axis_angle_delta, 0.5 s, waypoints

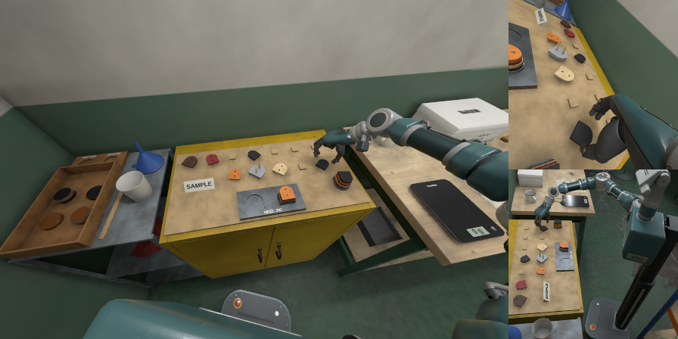R 635 -171 69, 0 0 -100, 46 89 0, 52, tips 15 14 124, 24 82 126, 6 82 125, -10 40 65, -21 39 59. Base. Head 12 51. Camera 129 11 558, 62 13 -78, 20 -98 0

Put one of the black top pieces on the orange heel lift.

position: 0.1 0.0 -3.8; gripper: 5.3; thumb: 0.0 -0.1 0.0; index: 0.0 -0.1 0.0; middle: 0.0 -0.1 0.0; ring: 0.0 0.0 0.1; little: -0.1 0.0 0.1
